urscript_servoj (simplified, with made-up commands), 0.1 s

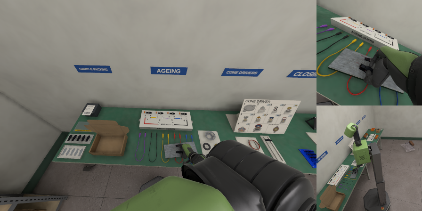R joints -37 22 94 -16 48, 257 -288 22, 15 21 -97, 91 -41 5, 6, tips 18 31 107, 18 61 109, 6 44 66, -10 41 59. Torso joints 907. Base. Camera 119 -34 857, 57 -28 -77, -44 -90 0
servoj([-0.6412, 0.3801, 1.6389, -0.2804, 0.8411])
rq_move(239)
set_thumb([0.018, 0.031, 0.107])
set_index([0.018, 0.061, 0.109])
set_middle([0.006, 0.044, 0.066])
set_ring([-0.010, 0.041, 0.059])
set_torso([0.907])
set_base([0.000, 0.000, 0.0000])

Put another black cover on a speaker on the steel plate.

servoj([-0.6204, 0.3664, 1.5849, -0.2292, 0.8134])
rq_move(255)
set_thumb([0.017, 0.033, 0.105])
set_index([0.019, 0.055, 0.106])
set_ring([-0.010, 0.041, 0.060])
set_base([0.000, 0.000, -0.0004])
